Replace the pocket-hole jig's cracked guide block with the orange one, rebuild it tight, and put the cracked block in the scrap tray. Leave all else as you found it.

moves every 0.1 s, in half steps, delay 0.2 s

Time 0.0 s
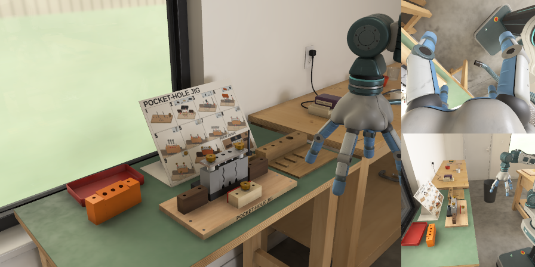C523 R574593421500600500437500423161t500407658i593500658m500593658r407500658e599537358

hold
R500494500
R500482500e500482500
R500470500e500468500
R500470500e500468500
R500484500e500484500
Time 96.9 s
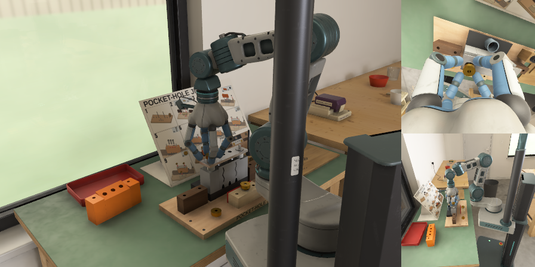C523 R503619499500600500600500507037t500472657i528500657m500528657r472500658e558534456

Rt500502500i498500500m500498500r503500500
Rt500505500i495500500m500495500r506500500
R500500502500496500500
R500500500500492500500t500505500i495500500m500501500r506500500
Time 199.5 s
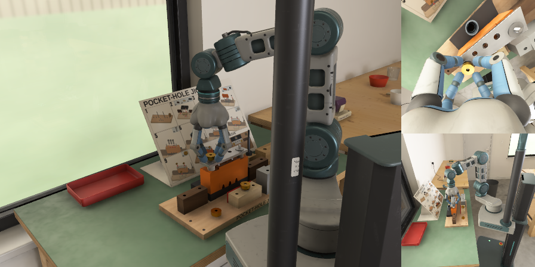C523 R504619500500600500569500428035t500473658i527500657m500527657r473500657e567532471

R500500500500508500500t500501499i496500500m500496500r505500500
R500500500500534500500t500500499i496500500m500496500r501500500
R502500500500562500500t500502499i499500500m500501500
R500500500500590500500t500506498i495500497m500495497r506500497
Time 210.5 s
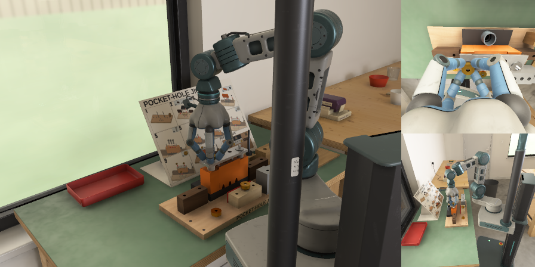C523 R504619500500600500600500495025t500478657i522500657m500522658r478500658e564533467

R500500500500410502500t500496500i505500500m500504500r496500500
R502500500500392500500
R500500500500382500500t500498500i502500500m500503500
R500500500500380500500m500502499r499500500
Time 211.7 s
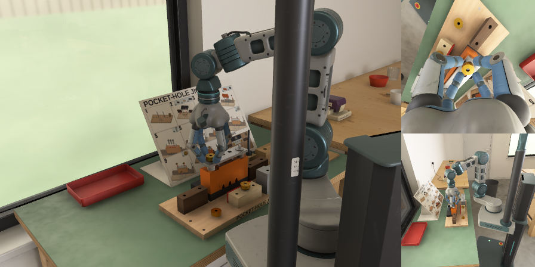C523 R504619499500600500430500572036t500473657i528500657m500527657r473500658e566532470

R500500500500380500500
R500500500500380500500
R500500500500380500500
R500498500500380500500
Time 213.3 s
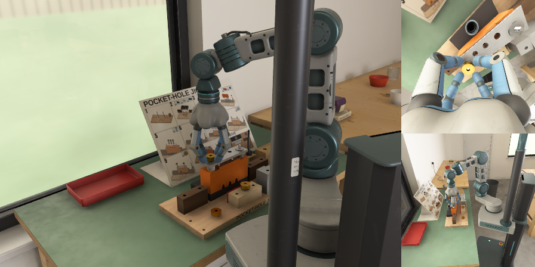C523 R504619499500600500570500428036t500473657i528500657m500527657r473500658e567532471

hold
hold
hold
R500502500
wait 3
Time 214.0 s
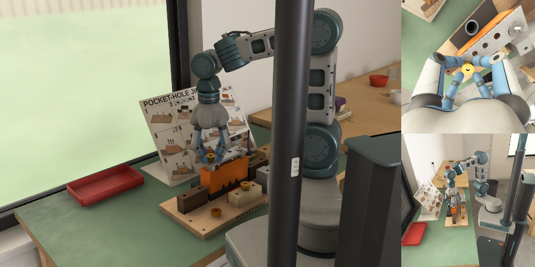C523 R504619499500600500569500428036t500473657i528500657m500527657r473500658e567532471

Rt500505500i496500500m500495500r506500500
hold
R500500500500502500500t500505500i496500500
R500500500500508500500t500505500i496500500m500495500r506500500
R500500500500532500500t500500499i496500500m500495500r501500500
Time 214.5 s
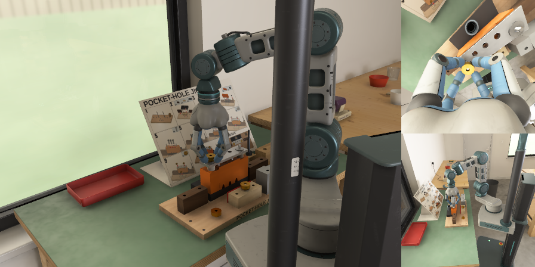C523 R504619499500600500569500427028t500477658i524500657m500523657r477500658e567532471

R500500500500562500500t500499499i495500500m500500501
R500500500500590500500t500505498i495500498m500495498r507500497
R500500500500610500500t500510497i491500495m500490495r513500494
R500500500500618500500t500513495i486500492m500484491r518500491
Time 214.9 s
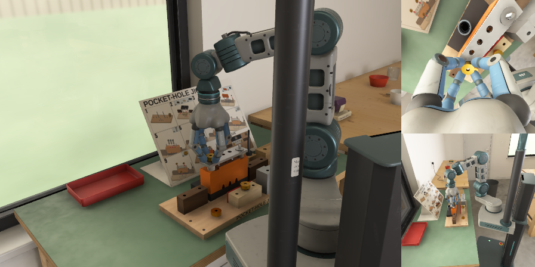C523 R504619500500600500533500406026t500477657i522500658m500522658r478500658e567532471

R500500500500620500500t500511495m500485492
R500500500500620500500e501502504
R502500500500622500500i487500494
R502498500500622500500
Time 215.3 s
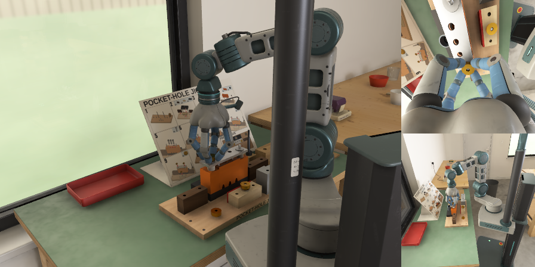C523 R504620500500600500449500414023t500479657i522500657m500521657r480500657e567532471

R500500500498620498500
R502500500498620500500
R502498500500620500500
R500498498500620500500
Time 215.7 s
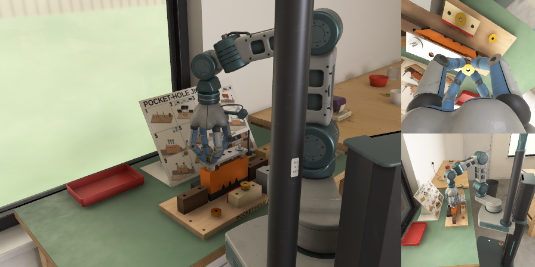C523 R504620500500600500401500486023t500479657i521500657m500521657r479500657e567532470

R500500498498622500500
R500498498498622500500
R500498498500620500500
R500500498500620500500e502500502
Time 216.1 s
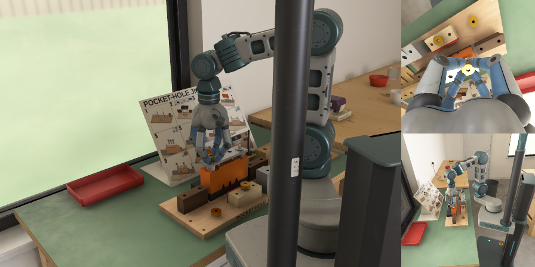C523 R504620500500600500427500569023t500479657i521500657m500521657r479500657e566532470

R500498500500620500500
R500498498500620500500
R500500498500620500500
R500498498500620502500
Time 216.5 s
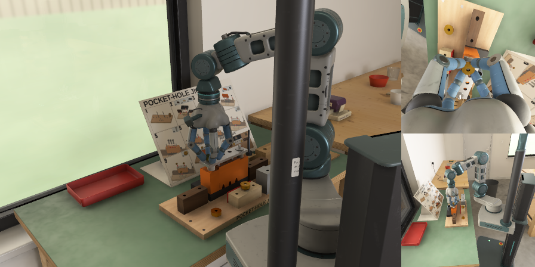C523 R504620500501600500507500600023t500479657i521500657m500521657r479500657e566532470

R500498500500620502500
R500498500500622500500
R500498500500620500500
R500500500500612500500
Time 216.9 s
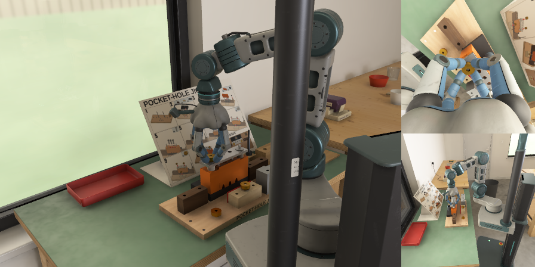C523 R504620500500600500582500557023t500479657i522500657m500521657r479500657e566532468

R500498500500598500500
R500498500500560500500
hold
Rt500508497i489500495m499487494r514500494
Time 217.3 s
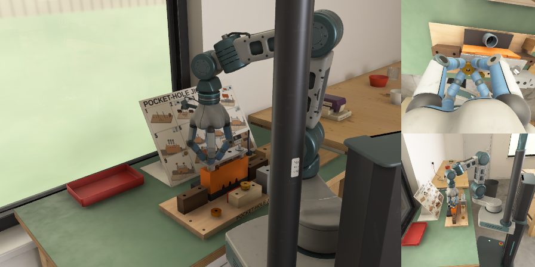C523 R504620500500600500600500493023t500479657i522500657m500521657r479500657e565533466

R500498500500500500500t500506498i491500496m499490495r512500495
Rm499489495
Rt500507497m499489495
Rt500505498i493500497m499492496r509500496
R500500500500498500500t500502499i498500499m500497499r503500499
R500500500500492500500t500499500i501500500m500501500r499500500
R500500500502466500500t500497500i503500500m500503500r497500500
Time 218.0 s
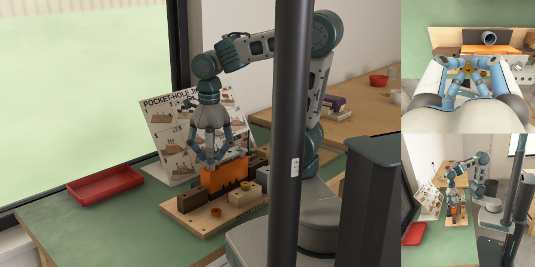C523 R504620500499600500600501492024t500478658i522500657m500521657r479500658e565533466

R500500500502438500500t500495500i505500500m500505500r495500500
R500500500500410500500t500495500i506500500m500506500r494500499
R500500500500390500500i503500500m500504500
R500500500500382500500r498500500
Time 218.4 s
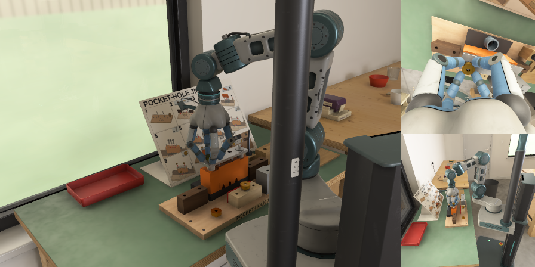C523 R504620500499600500594500534034t500474658i527500657m500526657r474500658e565533467

R500500500500380500500
R502500500500380500500
R500500500500380500500
R500500500500380500500
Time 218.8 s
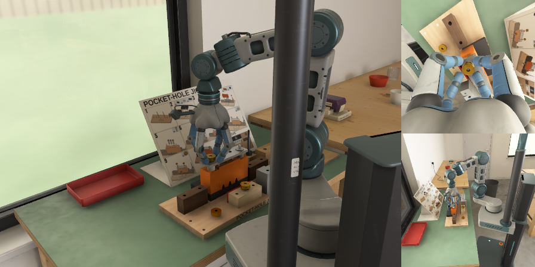C523 R504620500499600500534500594037t500472658i528500657m500528657r472500658e566532468

R500500500500380500500
R500500500500380500500
R500500500502378500500
R500500500502378500500
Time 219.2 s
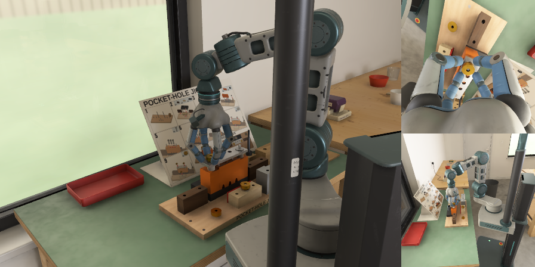C523 R504620500499600500448500586037t500472658i528500657m500528657r472500658e566532469

R500498500500380500500
R500498500500380500500
R500500500500380500500
R500500500500380500500
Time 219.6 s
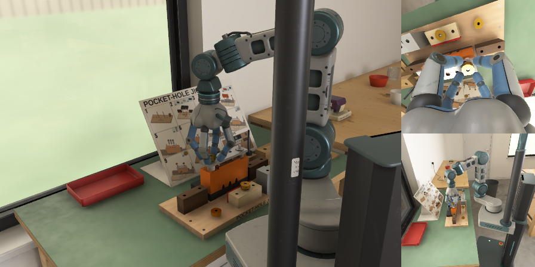C523 R504619500499600500401499513037t500472658i528500657m500528657r472500658e567532470

R500500500502380500500
R500500500502380500500
R500500500500380500500
R500500500500380500500
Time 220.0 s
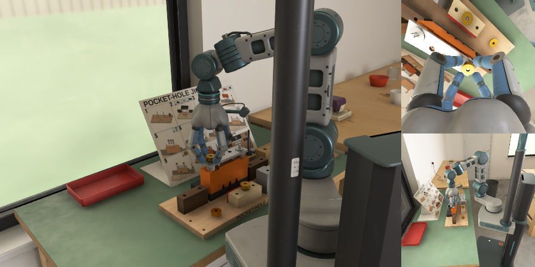C523 R504620500500600500427500431037t500472658i528500657m500528657r472500658e567532470

R500500500500380500500
R500500500502380500500
R500500500502380500500
R500500500500388500500
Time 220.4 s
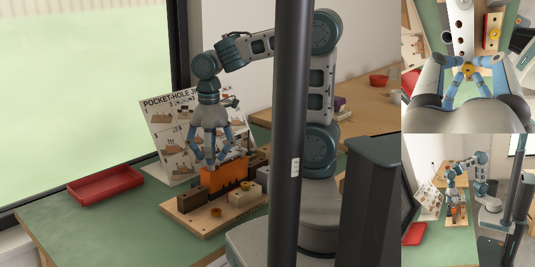C523 R504620500500600500508500400037t500472658i528500657m500528657r472500658e567532471

R502500500500402500500
R500500500500440500500
hold
hold
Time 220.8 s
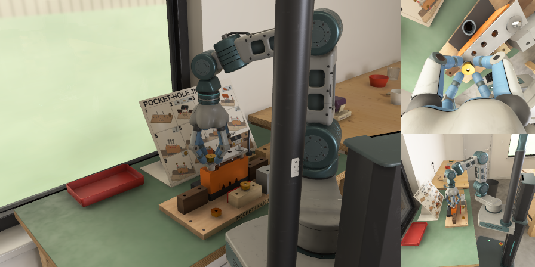C523 R504620500500600500569500427037t500472658i528500657m500528657r472500658e567532471

hold
Rt500505500i496500500m500495500r506500500
hold
R500500500500502500500t500505500i496500500r506500500
R500500500500508500500t500506500i496500500m500495500r506500500
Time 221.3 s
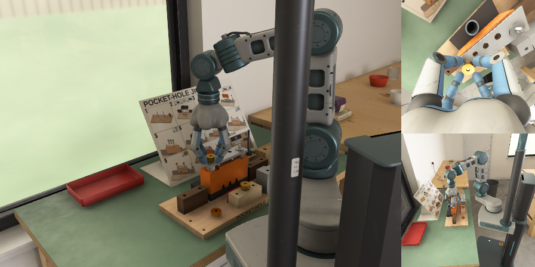C523 R504620500500600500569500428033t500474658i526500657m500526657r475500658e567532471

R500500500500532500500i496500500m500495500r506500500
R502500500500562500500t500500499i496500500m500495500r501500499
R502500500500590500500t500507496i492500496m500491496r510500495
R502500500500610500500t500513493i483500491m500482490r520500489
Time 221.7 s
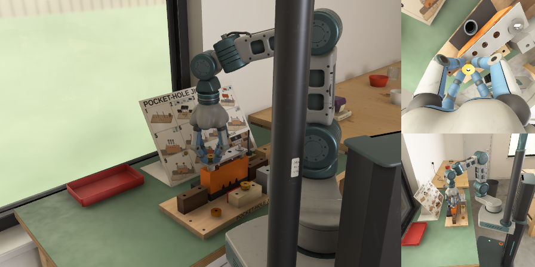C523 R504620499500600500556500417025t500478659i523500658m500522658r479500659e567532471

R500500500500620500500t500519491i476500486m500476485r528500484
R500500500500622500500
R502498500500620500500r526500485e503500504
R502498500500620500500m500477487
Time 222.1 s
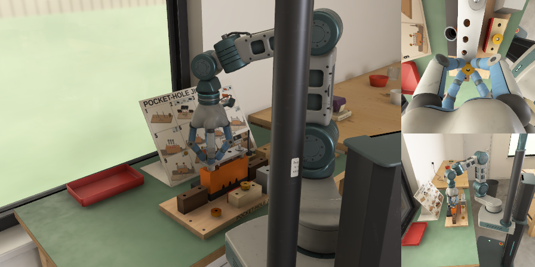C523 R504620500500600500479500402022t500479657i521500657m500520657r480500658e567532470

R502498500500620500500t500517492
R502498500498620500500
R502498500498622500500
R502498500498622500500
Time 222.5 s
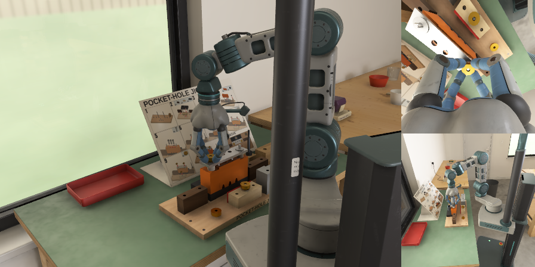C523 R504620500500600501411500454022t500480657i521500656m500520657r480500658e567532471

R500498498500620500500
R500498498500620500500
R500498498500620500500
R500498498498620500500
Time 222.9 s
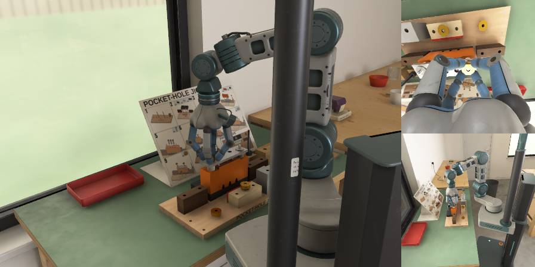C523 R504620500500600501409500541022t500480657i521500656m500520657r480500658e567532470

R500498500498620500500
R500498500500620500500e502500502
R500498498500622500500
R500498498500622502500
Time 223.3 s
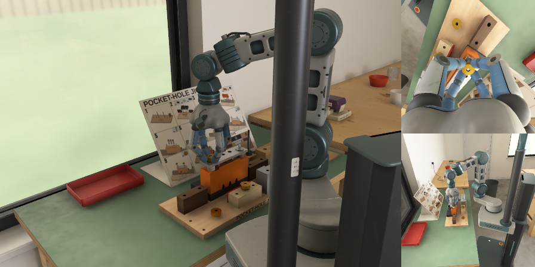C523 R504620500500600500474500596022t500480657i521500656m500520657r480500658e566532470

R500498498500622500500t500514493i481499490m499480489r523499488
R500498500500622500500t500512494i484499491m499482490r520499489
R500498500500622500500t500514493i481499490m499479489r523499488
R500498500500616500500t500516492i478499488m499477487r525499486
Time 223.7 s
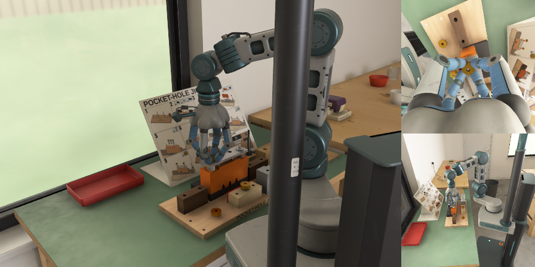C523 R504620500500600500558500581023t500479657i521500657m500521657r480500658e566532469

R500500500500490500500i477499487m499476486r526499485
Ri477499487m499476486r526499485
Rt500516492r526499485
hold
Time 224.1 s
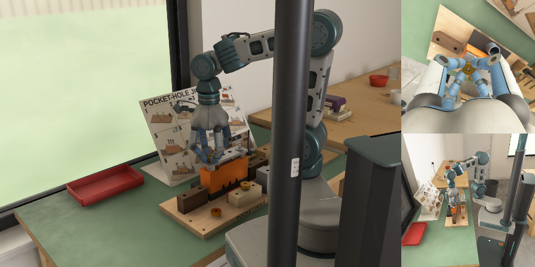C523 R504620499500600500579500562022t500480657i521500656m500520657r481500657e565532468

hold
R500498500t500514493i480499490m499480489r522499488
R500496500t500506497i492500496m500491496r509500495
Rt500499500i501500500m500501500r499500500
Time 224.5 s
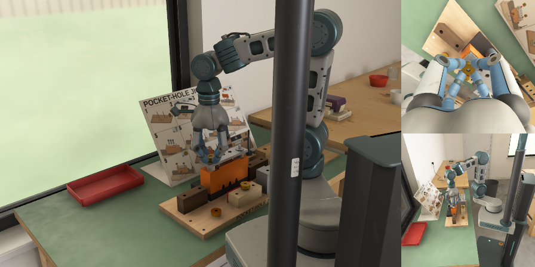C523 R504620499500600500579500561022t500480657i521500656m500521657r480500657e565532468

R500492500t500497500i503500500m500503500r497500500
R500478500t500496500i504500500m500504500r496500500
R500466498500494500500t500491500i509500500m500508500r490500500
R501464487500468500500i507500500
R502468471500438500500t500495501i504500501r494500500
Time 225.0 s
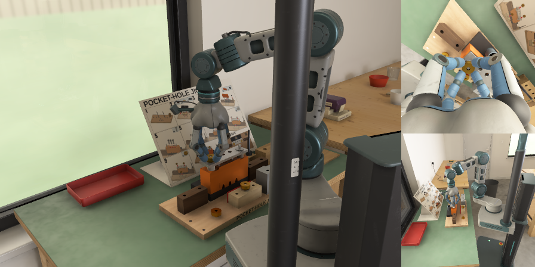C523 R504617499500600500579500562030t500476657i525500657m500524657r477500658e567533468

R506478450500416500500t500499500
R505488438500404500500
R505508438500396498500
R503528446500394498500
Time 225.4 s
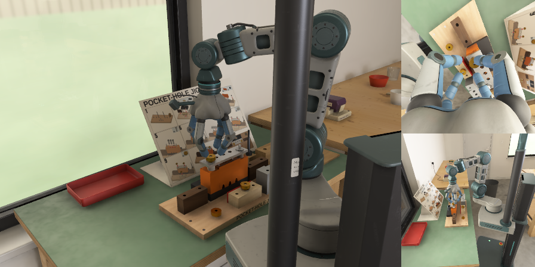C523 R505611492499600500541500591042t500469658i531500657m500530657r469500658e573533466

R504544458498394500500
R503554467498394500500
R503566473498394500500
R502572479500396500500
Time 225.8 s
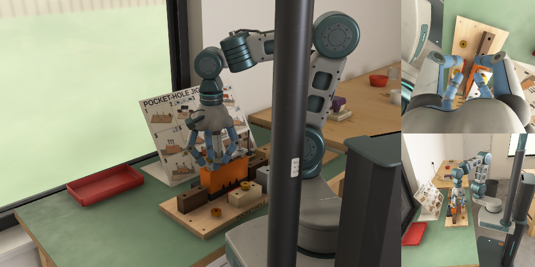C523 R506618481500600500464500593042t500470657i530500658m500531657r469500658e574534468

R503576485500396500500
R501574487500402500500
R500560490498422500500
R501542494498446502500
